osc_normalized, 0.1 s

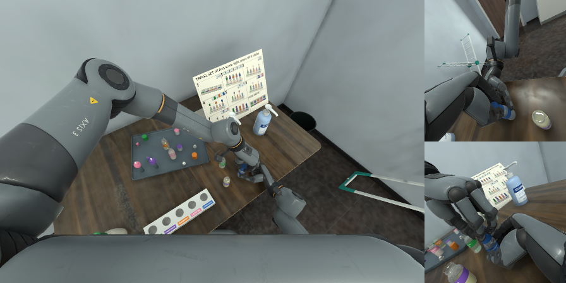R 410 -139 39, 24 89 -40, 97 -26 0, 21, tips 17 25 124, 25 63 126, 6 63 125, -14 43 57. L 403 -134 91, 1 2 -100, 32 95 3, 10, tips 18 -29 123, 24 -52 124, 6 -60 124, -13 -41 58. Base. Head 0 57. Camera 120 0 727, 55 0 -84, 0 -100 0

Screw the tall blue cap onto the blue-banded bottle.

[0.000, 0.000, 0.000, 0.000, 0.000, 0.000, 0.86, 0.000, 0.000, 0.000, 0.000, 0.000, 0.000, 0.000, 0.000, 0.000, 0.000, 0.000, 0.000, 0.004, 0.005, -0.002, -0.002, -0.003, -0.311, 1.00, 0.000, 0.000, 0.000, 0.000, 0.000, 0.000, 0.000, 0.000, 0.000, 0.000, 0.000, 0.000, 0.000, 0.000, 0.000, 0.000, 0.000]
